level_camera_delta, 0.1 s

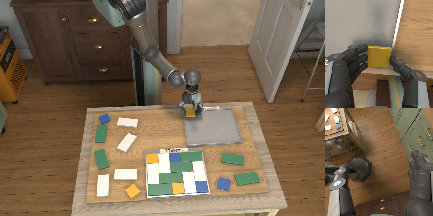R -670 730 1577, -9 80 -60, -99 1 16, 126, tips 0 -75 145, 23 74 147, 0 74 147, -23 74 147. L 142 1164 1013, 2 100 0, -100 2 -6, 45, tips 0 32 144, 23 -31 146, 0 -31 146, -23 -31 147. Base. Camera 2063, 0 75 66, 100 0 0

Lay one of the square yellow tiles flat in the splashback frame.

R500500500 L500500500500500500485t500489498i500505499m500505499r500507499
